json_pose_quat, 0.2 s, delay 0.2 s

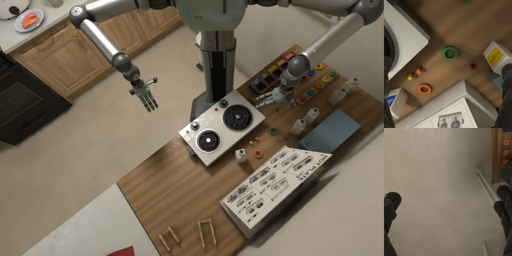R 388 -342 182, 0 0 -100, 78 62 0, 115, tips 0 -67 145, 23 66 147, 0 66 147, -23 66 147. L 389 343 184, 0 0 -100, 2 100 0, 126, tips 0 76 145, 23 -103 129, 0 -74 147, -23 -103 129. Base. Camera 964 122 1204, -38 -17 -91, -13 98 -13
{"right": {"position": [0.388, -0.342, 0.182], "rotation": [0.000, 0.434, 0.901, 0.001], "gripper": 0.115, "thumb": [0.000, -0.067, 0.145], "index": [0.023, 0.066, 0.147], "middle": [0.000, 0.066, 0.147], "ring": [-0.023, 0.066, 0.147]}, "left": {"position": [0.389, 0.343, 0.184], "rotation": [0.002, 0.011, 1.000, -0.002], "gripper": 0.126, "thumb": [0.000, 0.076, 0.145], "index": [0.023, -0.103, 0.129], "middle": [0.000, -0.074, 0.147], "ring": [-0.023, -0.103, 0.129]}, "base": [0.000, 0.000, 0.000]}

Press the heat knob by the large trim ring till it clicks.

{"done": true}
